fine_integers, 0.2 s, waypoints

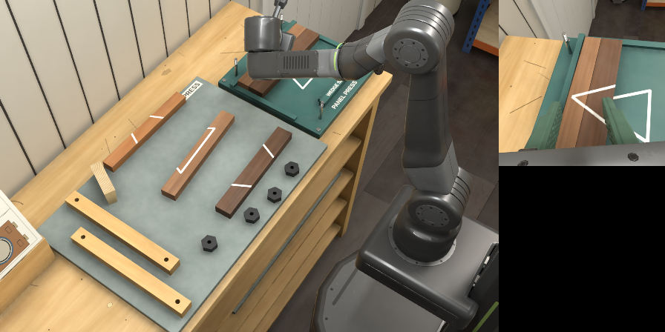R 585 -118 124, 25 -64 -73, -95 -29 -7, 45. Base. Camera -26 854 1175, 34 -48 -81, -82 -58 0
58473,-11804,12442,20715,-15855,8893,4527,0,0,0

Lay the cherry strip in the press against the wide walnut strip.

60394,-8389,12382,23557,-12824,9707,4527,3,-3,0
